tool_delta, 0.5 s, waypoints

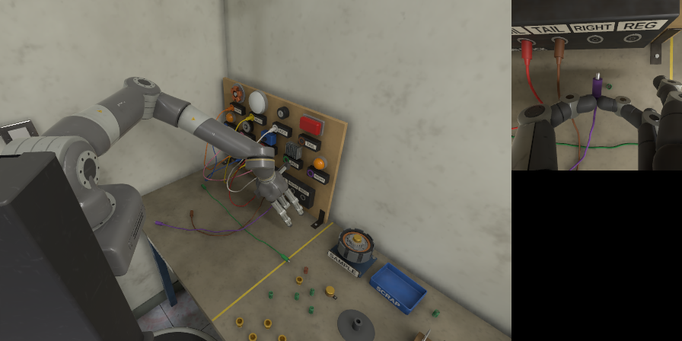R 82 709 799, 25 91 32, 63 10 -77, 0, tips 0 -13 158, 30 95 176, 0 10 160, -30 95 176. Base. Camera 798, 0 58 82, 100 0 0

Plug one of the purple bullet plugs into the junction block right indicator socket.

R527495528501505499500t500507496i500500500m500491495r500499500 B500500500
